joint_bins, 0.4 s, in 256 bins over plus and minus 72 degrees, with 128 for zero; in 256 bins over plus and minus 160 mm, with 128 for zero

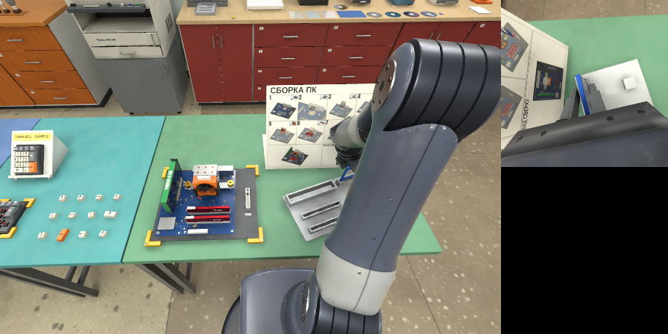R joints 14 34 101 -44 35 89, 480 -200 87, 17 -46 -87, -94 -35 0, 22. Torso joints 510. Base. Head 0 52. Camera 16 153 688, 62 0 -79, 0 -100 0

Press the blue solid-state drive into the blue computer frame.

128 128 128 128 128 128 0 128 128 128 128 128 128
